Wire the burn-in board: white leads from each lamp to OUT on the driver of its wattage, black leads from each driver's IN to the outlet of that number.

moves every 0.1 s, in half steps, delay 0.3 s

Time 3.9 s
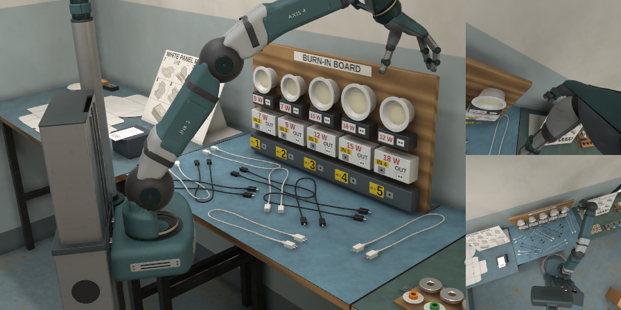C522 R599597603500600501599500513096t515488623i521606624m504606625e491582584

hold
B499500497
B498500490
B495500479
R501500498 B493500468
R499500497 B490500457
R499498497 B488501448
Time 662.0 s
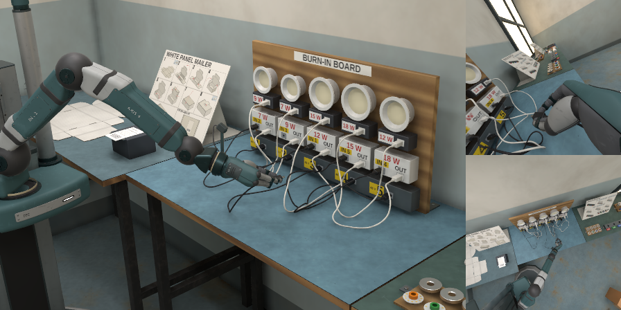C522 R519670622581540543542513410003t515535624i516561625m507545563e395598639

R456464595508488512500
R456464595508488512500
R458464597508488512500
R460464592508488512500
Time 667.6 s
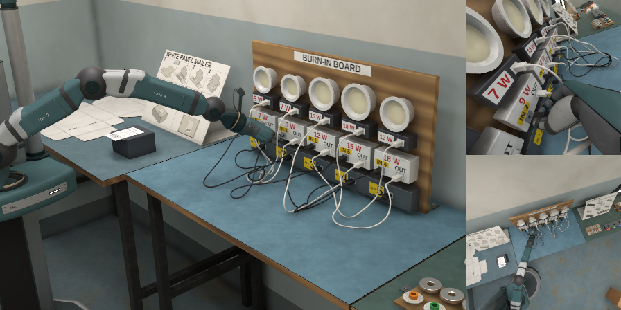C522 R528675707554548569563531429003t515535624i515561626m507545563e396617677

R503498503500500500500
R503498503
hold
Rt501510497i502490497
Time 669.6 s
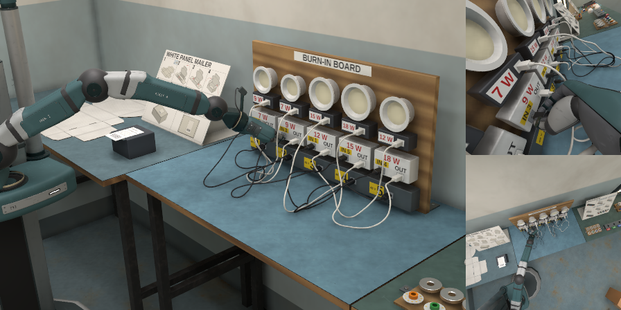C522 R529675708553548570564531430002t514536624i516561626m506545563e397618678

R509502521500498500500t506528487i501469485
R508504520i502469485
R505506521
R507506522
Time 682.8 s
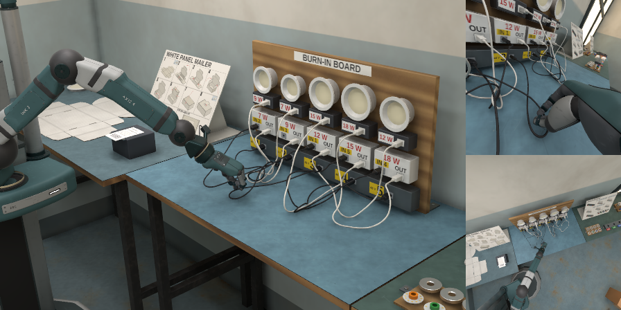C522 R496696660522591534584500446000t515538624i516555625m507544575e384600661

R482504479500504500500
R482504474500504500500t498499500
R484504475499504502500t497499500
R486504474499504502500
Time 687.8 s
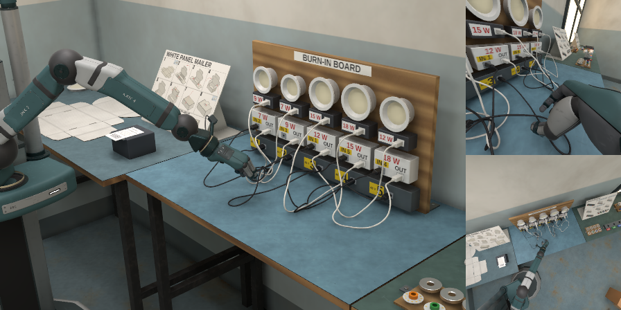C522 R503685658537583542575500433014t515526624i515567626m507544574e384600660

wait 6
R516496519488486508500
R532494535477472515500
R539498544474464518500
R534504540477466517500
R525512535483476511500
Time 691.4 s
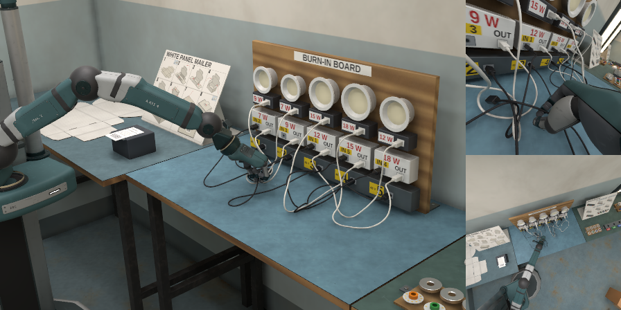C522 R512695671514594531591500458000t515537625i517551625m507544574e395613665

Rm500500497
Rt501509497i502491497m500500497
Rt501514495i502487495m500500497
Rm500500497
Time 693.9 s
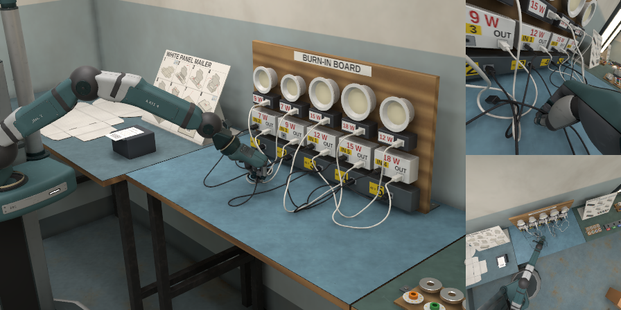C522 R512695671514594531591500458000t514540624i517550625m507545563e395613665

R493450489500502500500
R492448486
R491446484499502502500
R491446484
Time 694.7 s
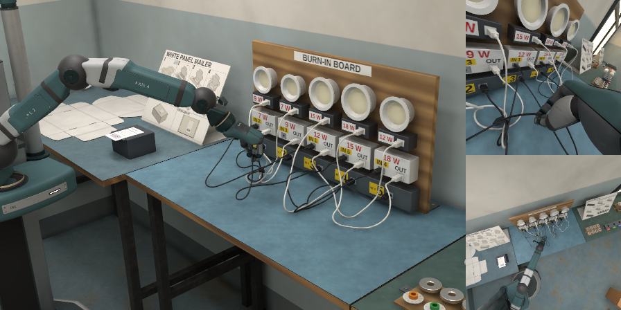C522 R509674666515594530590500455000t514540624i517550625m507545563e389604663

R493466489500502500500
hold
hold
hold
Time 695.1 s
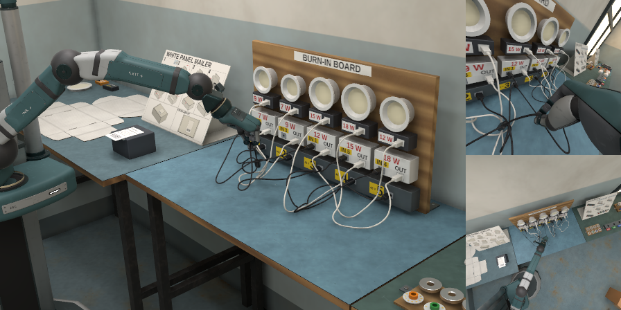C522 R508663662516594530589500454000t514540624i517550625m507545563e385600662

R500498500
hold
hold
hold
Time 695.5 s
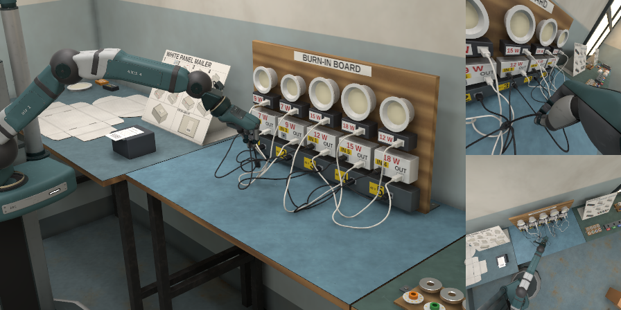C522 R507663662516594530588500453000t514540624i517550625m507545563e385600662

hold
hold
hold
hold
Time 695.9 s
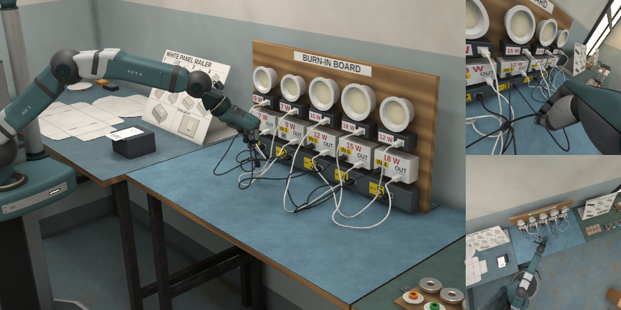C522 R507663662516594530588500453000t514540624i517550625m507545563e385600662

hold
hold
hold
hold
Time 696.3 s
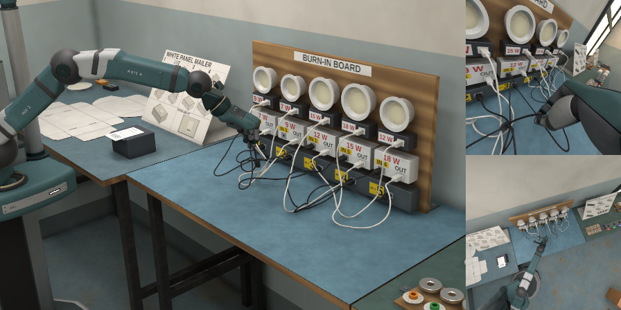C522 R507663662516594530588500453000t514540624i517550625m507545563e385600662

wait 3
R503498516500498500500
R505496532500494500500
R506496543500494500500
R504494542500494500500
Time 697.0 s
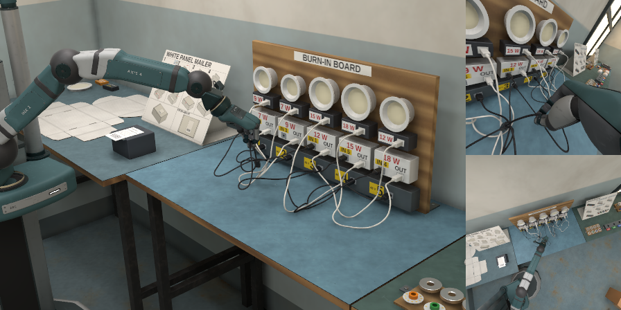C522 R507663662516594530588500453000t514540624i517550625m507545563e385600662

R504488540500494500500
R505480538500494500500
R507470528500496500500
R505460521
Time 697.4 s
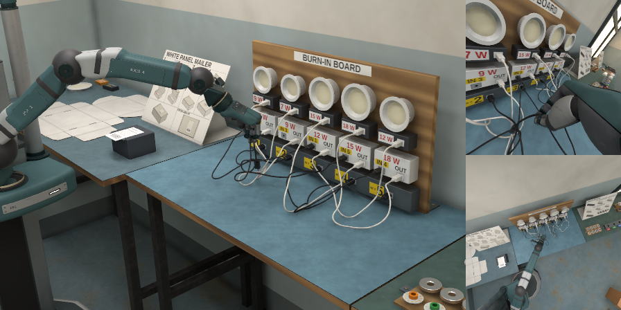C522 R508662669515594531590500457000t514540624i517550625m507545563e385601664

R503454516500498500500
R501456513500498500500
R502470507
hold
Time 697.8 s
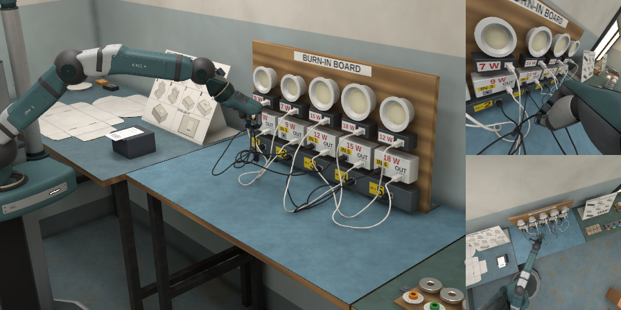C522 R509655676514594531592500460000t514540624i517550625m507545563e386601666

hold
hold
hold
hold
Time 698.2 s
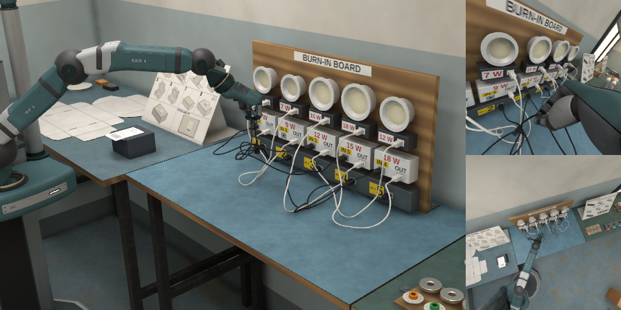C522 R510650677513594531592500461000t514540624i517550625m507545563e386601667

hold
hold
hold
hold
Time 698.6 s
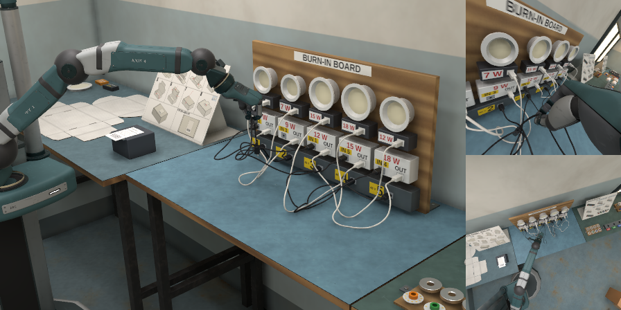C522 R510650677513594531592500461000t514540624i517550625m507545563e386601667

hold
hold
hold
hold
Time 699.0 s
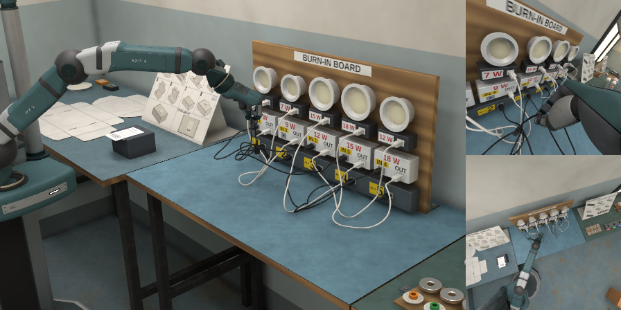C522 R510650677513594531592500461000t514540624i517550625m507545563e386601667

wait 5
R501512503
R501526503
R501534503
R501532503
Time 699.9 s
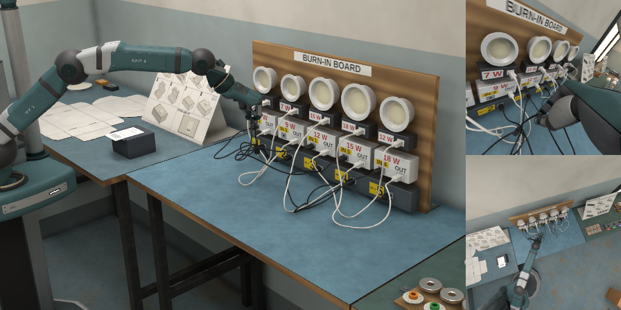C522 R510650677513594531592500461000t514540624i517550625m507545563e386601667

R501532503
R503532503
R503532503500498500500
R503534503
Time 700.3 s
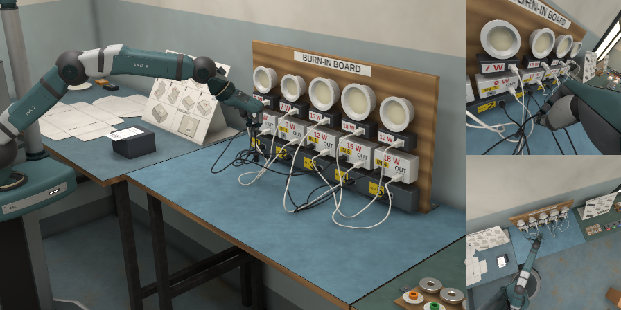C522 R510657678513594532592500461000t514540624i517550625m507545563e387602667

R501534503
R501530503
R499518502
hold
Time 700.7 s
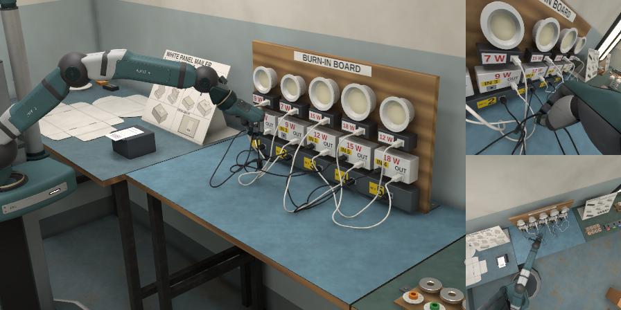C522 R511664679513594531592500461000t514540624i517550625m507545563e388604667

R500500500
hold
hold
hold
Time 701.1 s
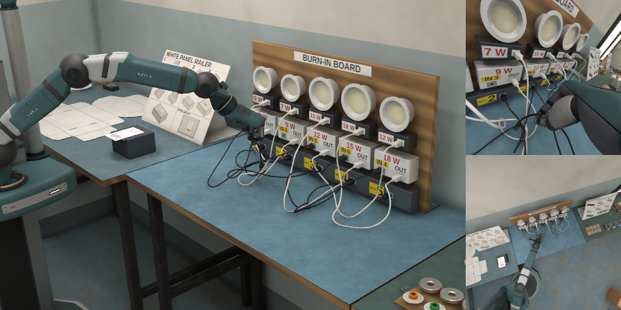C522 R511667679513594532592500461000t514540624i517549625m507545563e389604668

hold
hold
hold
hold
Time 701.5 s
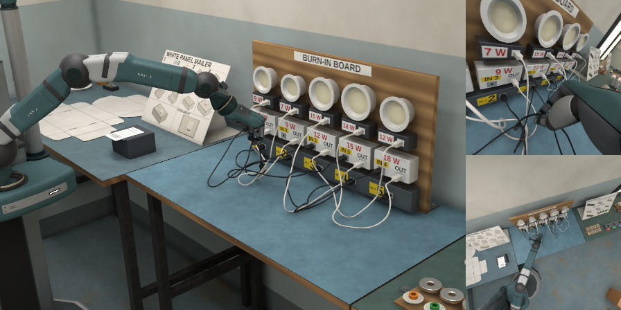C522 R511667679513594532592500461000t514540624i517549625m507545563e389604668

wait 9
R501500509500498500500
R500502517
R501504522500496500500
R501504522
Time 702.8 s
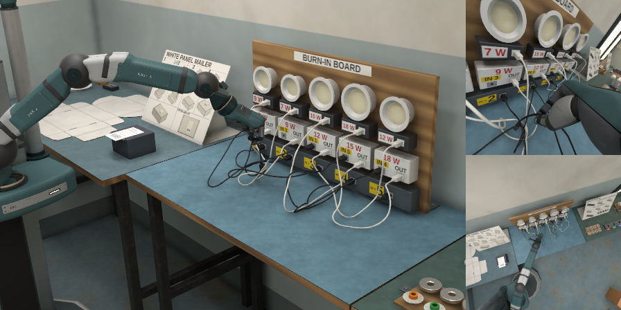C522 R511667679513594532592500461000t514540624i517549625m507545563e389604668

R502504522500496500500
R501504522
hold
R500498506
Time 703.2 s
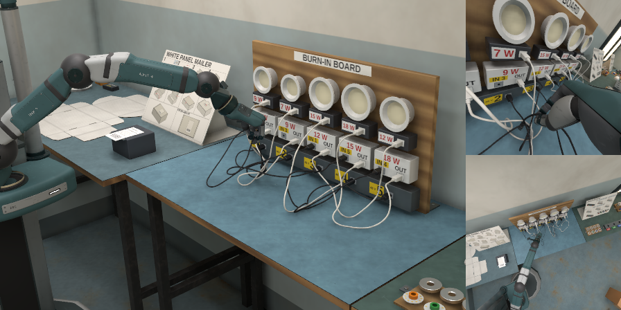C522 R511668683512594532593500464000t514540624i517549625m507545563e389605669

hold
hold
hold
hold
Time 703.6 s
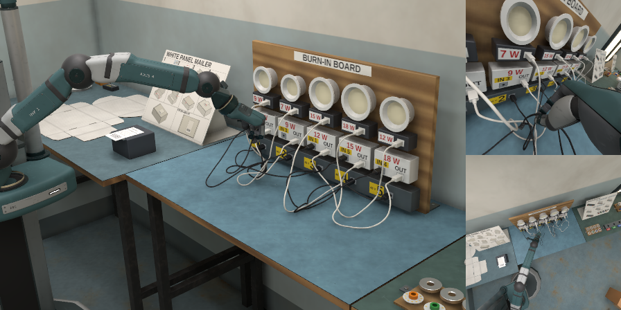C522 R511668686512594532594500465000t514540624i517549625m507545563e390606670

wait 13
R486496491
R475494482500502500500
R468490477
R470490478500502500500
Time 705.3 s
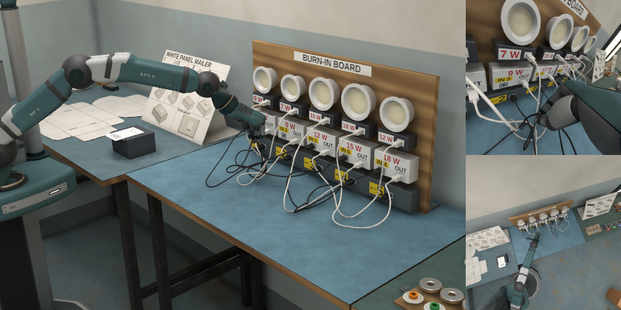C522 R511668686512594532594500465000t514540624i517549625m507545563e390606670

R469492480500502500500
R468492482500502500500
R466494487500502500500
R464496493
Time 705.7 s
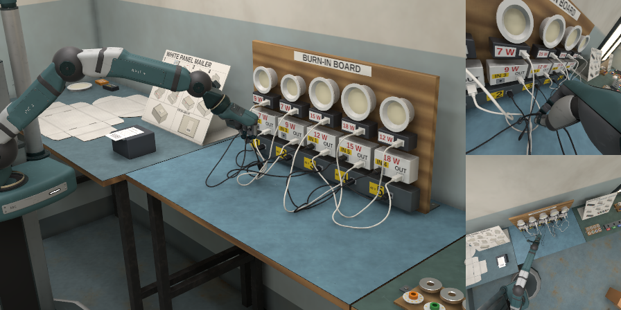C522 R505667681513594532593500463000t514540624i517549625m507545563e385600669

R463496501
R464498506499498502500
R465502513
R465502515499498502500
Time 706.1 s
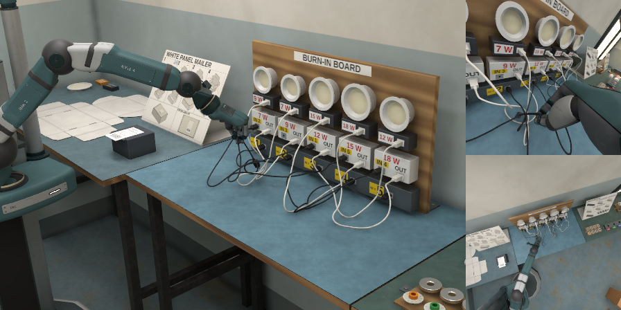C522 R498666679514594532592499462000t514540624i517549625m507545563e379594667

R466502517500498500500
R466502517500496500500
R466502517
R469502514
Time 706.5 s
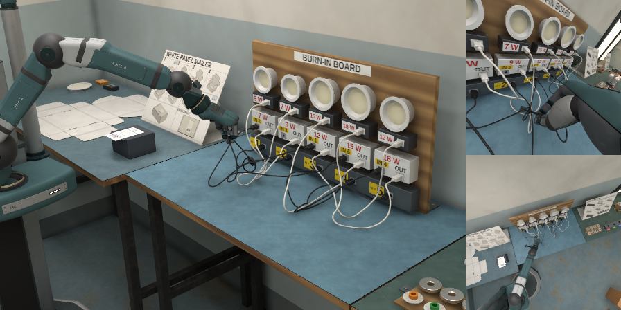C522 R491666682513594532593500463000t514540624i517549625m507545563e373590668

R479500509499498502500
R492500505
R499500502
hold
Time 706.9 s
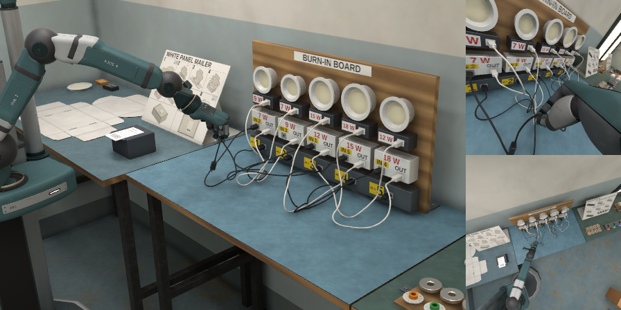C522 R484666684512594532594500465000t514540624i517549625m507545563e368586669

hold
hold
hold
hold
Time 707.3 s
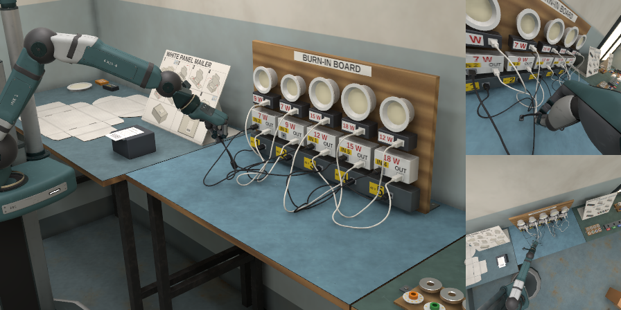C522 R484666685512594532594500466000t514540624i517549625m507545563e367586669

hold
hold
hold
hold
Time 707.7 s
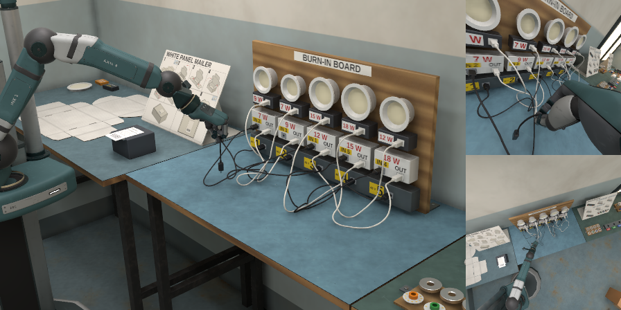C522 R484666685511594532594500466000t514540624i517549625m507545563e367586669

hold
hold
hold
hold
